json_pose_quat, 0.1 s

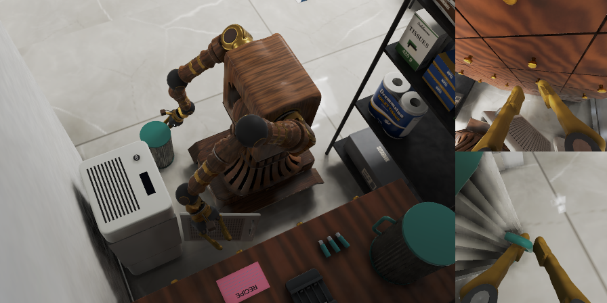R 359 -380 128, 66 -16 -73, -44 -87 -21, 9. L 404 432 677, -27 69 -67, 93 37 0, 27. Camera 601 771 2050, -23 -41 -88, -90 43 4
{"right": {"position": [0.359, -0.380, 0.128], "rotation": [0.015, -0.895, 0.254, -0.367], "gripper": 0.009}, "left": {"position": [0.404, 0.432, 0.677], "rotation": [0.337, -0.513, -0.755, -0.230], "gripper": 0.027}}

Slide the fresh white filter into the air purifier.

{"right": {"position": [0.359, -0.380, 0.129], "rotation": [0.016, -0.894, 0.256, -0.368], "gripper": 0.000}}
